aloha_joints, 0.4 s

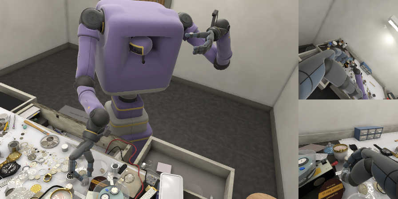R joints 40 13 -9 70 -22 -66 104, 679 -392 58, 63 9 -77, 12 -99 -1, 15, tips 17 24 105, 26 54 107, 7 54 107. L joints 58 36 -22 127 79 -70 100, 436 83 426, -17 -96 -21, -96 12 26, 83, tips 17 11 104, 26 -92 107, 7 -92 107. Torso joints 355. Camera 1175 -460 720, -73 39 -56, 38 91 14
[1.008, 0.629, -0.377, 2.213, 1.374, -1.225, 1.749, 1.00, 0.017, 0.011, 0.104, 0.026, -0.092, 0.107, 0.007, -0.092, 0.107, 0.695, 0.230, -0.153, 1.213, -0.379, -1.157, 1.822, 0.18, 0.017, 0.024, 0.105, 0.026, 0.054, 0.107, 0.007, 0.054, 0.107, 0.355]

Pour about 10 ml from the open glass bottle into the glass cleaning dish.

[1.008, 0.629, -0.377, 2.214, 1.374, -1.226, 1.750, 1.00, 0.017, 0.011, 0.104, 0.026, -0.092, 0.107, 0.007, -0.092, 0.107, 0.601, 0.325, -0.092, 1.484, -0.182, -1.232, 1.602, 0.00, 0.019, 0.042, 0.100, 0.026, 0.041, 0.101, 0.007, 0.047, 0.104, 0.355]
